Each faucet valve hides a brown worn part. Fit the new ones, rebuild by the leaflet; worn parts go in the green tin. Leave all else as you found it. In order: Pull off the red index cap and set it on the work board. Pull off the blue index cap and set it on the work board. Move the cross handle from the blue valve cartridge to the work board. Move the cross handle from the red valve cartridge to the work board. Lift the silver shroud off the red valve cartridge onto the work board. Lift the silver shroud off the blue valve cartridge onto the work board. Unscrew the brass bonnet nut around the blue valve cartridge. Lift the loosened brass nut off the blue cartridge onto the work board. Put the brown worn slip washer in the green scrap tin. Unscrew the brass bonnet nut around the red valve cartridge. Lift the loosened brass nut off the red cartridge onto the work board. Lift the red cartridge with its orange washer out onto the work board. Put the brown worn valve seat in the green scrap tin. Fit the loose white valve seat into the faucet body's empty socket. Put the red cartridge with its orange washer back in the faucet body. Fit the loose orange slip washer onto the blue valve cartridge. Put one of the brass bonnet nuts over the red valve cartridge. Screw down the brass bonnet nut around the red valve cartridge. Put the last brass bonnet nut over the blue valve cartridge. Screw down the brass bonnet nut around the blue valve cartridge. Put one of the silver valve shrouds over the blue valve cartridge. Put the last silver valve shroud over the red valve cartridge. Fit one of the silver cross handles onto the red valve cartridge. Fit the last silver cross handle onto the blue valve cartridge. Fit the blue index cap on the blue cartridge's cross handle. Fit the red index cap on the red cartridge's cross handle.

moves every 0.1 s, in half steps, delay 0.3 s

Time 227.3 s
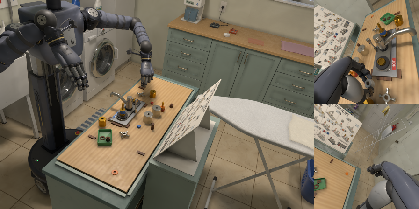C536 R436631455500600500584500445096t515488623i521606624m504606625r487607622l472604602e354632452 L500703575500600500480500598017t515470624i524440625m507438625r490458560l478460554e478648676

L483530467
L493516487
hold
Li500500501l500500501
hold
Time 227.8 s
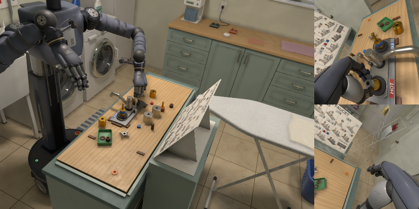C536 R436631455500600500584500445096t515488623i521606624m504606625r487607622l472604602e354632452 L492709557500600500480500598017t515470624i524440625m507438625r490458560l478460554e484658660

L500502500
L500504500
L499510502
L499516502
L500520500
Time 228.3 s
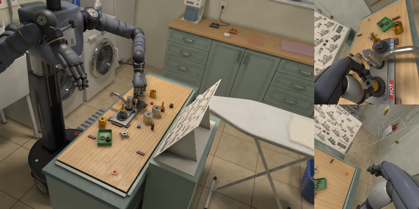C536 R436631455500600500584500445096t515488623i521606624m504606625r487607622l472604602e354632452 L492710556500600500480500598017t515470624i524439626m507438625r490458560l478460555e484658660

L502520501e501500496
L502516501
hold
hold
hold
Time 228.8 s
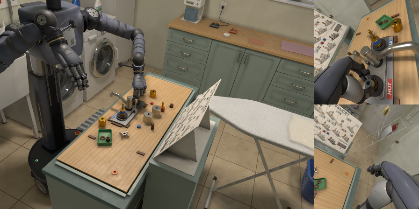C536 R436631455500600500584500445096t515488623i521606624m504606625r487607622l472604602e354632452 L492714557500600500480500598017t515470624i524439626m507438625r490458560l478460555e483659660

Lt499499500m500501500
Lt500501500m500501500
Lt500502500i500498500m500499500
Lt500503500i500497500m500497500
Lt500504500i500495500m500496500
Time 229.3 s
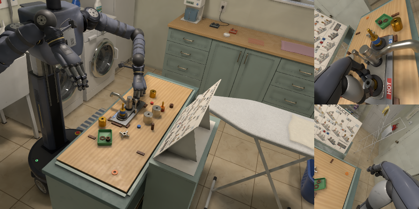C536 R436631455500600500584500445096t515488623i521606624m504606625r487607622l472604602e354632452 L492715556500600500480500598017t515470624i524439626m507438625r490458560l478460555e483659660

Lt500505500i500491500m500492500r500501501l500500501
Lt500503501i500493500r500500502l501501502
Lm500496500r500500502l501501503
Li500500499r500500502l501501503
Lr500500502
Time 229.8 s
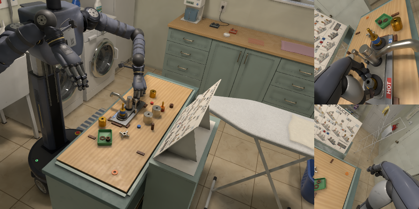C536 R436631455500600500584500445096t515488623i521606624m504606625r487607622l472604602e354632452 L492715557500600500480500598027t515475624i524433626m507433626r490459560l478460555e483659660

L500488500t500507500i500494500m500494500r500500502
L501466498500498500500r500500502l500500501
L514448498500490500500
L535442497500480500500r500501501
L559446492500474500500
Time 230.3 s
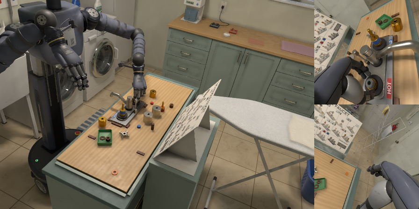C536 R436631455500600500584500445096t515488623i521606624m504606625r487607622l472604602e354632452 L492712557500600500480500598041t515481625i524425626m507425626r490459565l479461559e484658660

L580456488500472500500r500501501
L593468488502474501500
L598480487501474498500
L600494489501474498500
L598506487500472500500
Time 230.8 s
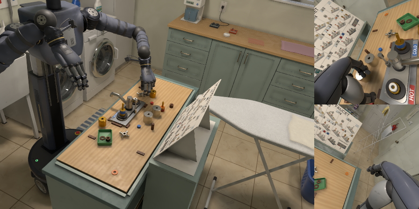C536 R436631455500600500584500445096t515488623i521606624m504606625r487607622l472604602e354632452 L509699555499600500459500591045t515483625i524424626m507423626r490460566l478461559e487655656

L583520491498472499500
L558536494500474497500e504508472
L532536497500480497500
L511518499
hold
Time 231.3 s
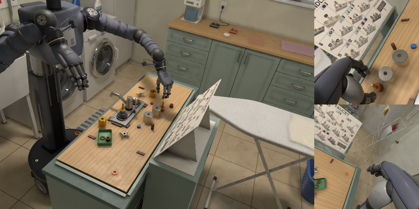C536 R436631455500600500584500445096t515488623i521606624m504606625r487607622l472604602e354632452 L532703552499600500438499579045t515483625i524423626m507423626r490460566l478461559e489656646

hold
hold
L500522500
L500544500
L500564500
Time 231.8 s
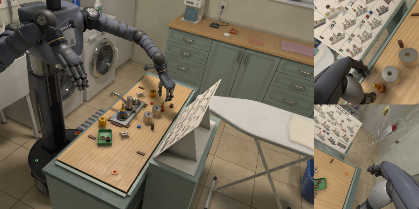C536 R436631455500600500584500445096t515488623i521606624m504606625r487607622l472604602e354632452 L533705552500600500435500576045t515483625i524423626m507423626r490460566l478461559e489657646

L502568501500498500500
L500562500
L500546500t500495500i500505500m500505500
L500530500t500487500i500513500m500513500
L499520502t500487500i500513500
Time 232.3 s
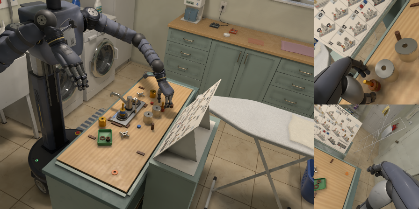C536 R436631455500600500584500445096t515488623i521606624m504606625r487607622l472604602e354632452 L533720552500600500434500575045t515483625i524423626m507423626r490460566l478461559e487663644

L499510502t500497499i500503499m499502499
L500506500t501494498i499503499m499502498r500500499l501500499
Lt501489496i499505498m499505497r500500497l501500497
Lt501488497m500506498
Lt500491498i499504499m500504499r500500497l501500497
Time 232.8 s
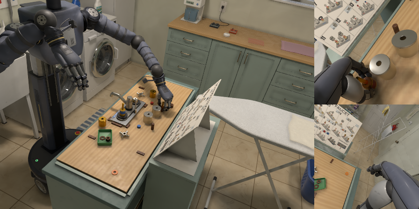C536 R436631455500600500584500445096t515488623i521606624m504606625r487607622l472604602e354632452 L533724552500600500434500575027t515475625i524433626m506432625r490460566l478461559e486665643

Lr500500497l501500497
L500496500
L500482500r500500497l500500498
L500464500t501492498r500499497l500500498
L494446501
L486436502e509472515
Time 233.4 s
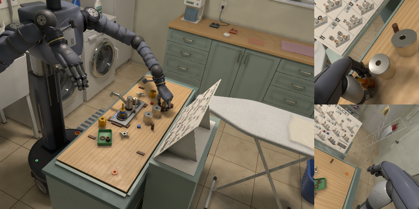C536 R436631455500600500584500445096t515488623i521606624m504606625r487607622l472604602e354632452 L533724552500600500434500575025t515473624i524434625m506433625r490460561l479461555e486664643

L464436505r500499498l500499499e507472523
L439444506
L420454509
L411464510t500490498i499505499m500505499r500499499l500499499
L406476511t501488497i499506498m500506498
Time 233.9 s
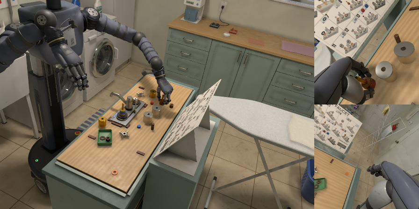C536 R436631455500600500584500445096t515488623i521606624m504606625r487607622l472604602e354632452 L528710552500600500434500575025t515473624i524434625m506433625r490459558l479460552e487659649

L406486511i499507498r499499499l500499499
L406500511t501487497m500507498r499499499
L413514511
L435528508e494510505
L462534503e494512501
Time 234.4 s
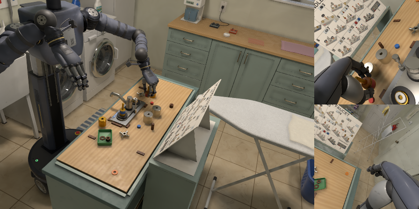C536 R436631455500600500584500445096t515488623i521606624m504606625r487607622l472604602e354632452 L507703555501600500434501575024t515473624i523434625m506433625r490458556l478459551e486658654

L483524502t500489498i499506499m500505499r500499500
Lt500491498i500505499m500504499
L500500500
hold
hold
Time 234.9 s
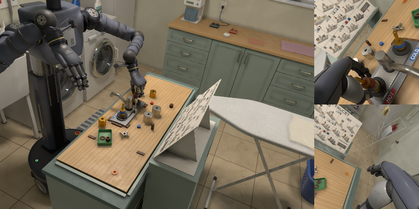C536 R436631455500600500584500445096t515488623i521606624m504606625r487607622l472604602e354632452 L492709556500600500434500575024t514473624i523434625m506433625r490457556l478459551e484662656

L498502499
L497506500
L497512500
L497514500
L498516499
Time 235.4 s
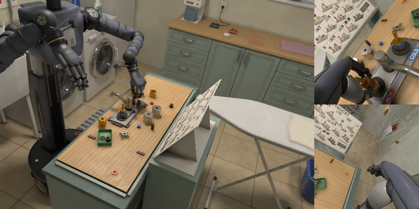C536 R436631455500600500584500445096t515488623i521606624m504606625r487607622l472604602e354632452 L492709556500600500434500575024t514473624i524434625m506433625r490457556l478459551e484662656

L500514500
L500508500
hold
hold
Rm500499500
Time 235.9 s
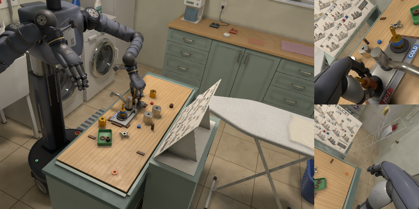C536 R436631455500600500584500445096t515488623i521606624m504606625r487607622l472604602e354632452 L492713556500600500434500575024t514473624i524434625m506433625r490457556l478459551e483664656

Ri498500500m500485500r500492501l500499501
Ri496500500m500453485r500462496l502480507
Ri495500500m501445465r502437471l505448498
Rm502458453r502447450l507438471
Ri498500500m502483464r502474452l505459452
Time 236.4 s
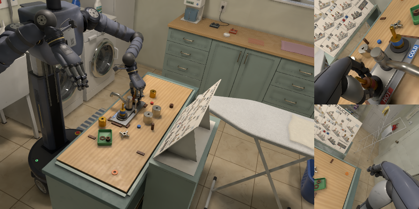C536 R436631455500600500584500445093t515488623i519606624m504586624r487593623l472599605e354632452 L492713556500600500434500575024t514473624i524434625m506433625r490457556l478459551e483664656

Rm501495483r501496473l502486462 Lt502491498i498505499m500505498
Rm501499495l500500483
hold
R505502496500502500500t500508501i500492501m500500499r500500499l501501498 Lt500495499i500503499m500502499
R519506489500508500500t500512501i500489501r500500499 Lt499500500i501500500m500500501
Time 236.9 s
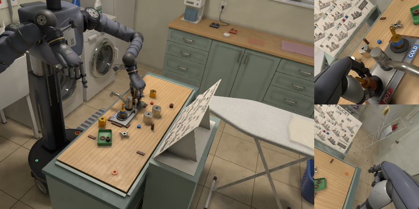C536 R436631455500600500584500445072t515488623i516605624m506544575r490540568l478538563e354632452 L492713556500600500434500575024t514473624i524434625m506433625r490457556l478459551e483664656

R532526482500510500500t500513501i500487501 L500486500t499501500i501499500m500498500
R545554474500510500500t500511497i499487491l500500499 L500460500t500503500i500497500m500497500
R550578471502508501500t500511491i500486486 L500434500t500504500i500496500m500496500
R550586471500508500500t501513483i501488484 L500416500t500508500i500492500m500493500r500501502l500501501
R549590472500506500500i501491490 L507418508t501511500i500488500m500490500r500500504l501503503
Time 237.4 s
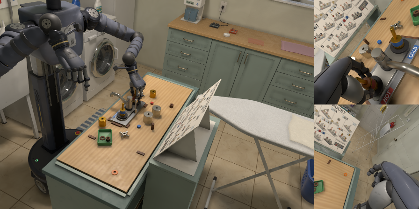C536 R442637452500600500580500440049t515502624i515589624m506544574r490540566l479539560e357634452 L491709556500600500434500575028t514475624i524433626m506431625r490457556l478459551e484662656

R548592471500506500500t500509491i500497496 L517438521r500501505l501502505
R548592471498506499500t499504497i500498499 L537468541t501505500r500503505
R548592474498506499500t500504499i500498500 L555492563r500503504e482464562
R547592475498506499500t500501499i500497499 L567512577r500502503l500500502e472464579
R546592477500506500500t501505498i501494498m500500498r500500498l500500498 L570528579r500500502e468470571
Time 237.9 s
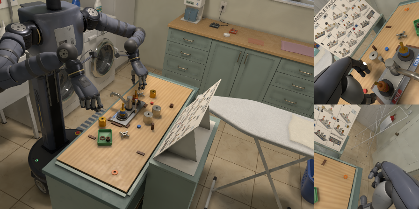C536 R454658444499600501577502436027t516517607i516575608m506544574r490540566l479539560e361641454 L494693559500600500434500575051t515486624i524420626m506421626r490458561l479461555e486656657

R544594476500506500500t500500499i500499500m500499500r500500499l501500500 L565542576r500500502l500500502
R544594473498506499500t500500501i500501501m500500501r500500501l500500501 L563552572
R544596473498506499500t500499501m500500501r500500501l500500501 L552560560l501500502
R542594475498506499500 L537564544r500499501
R540596478498506499500i500501500 L520552526
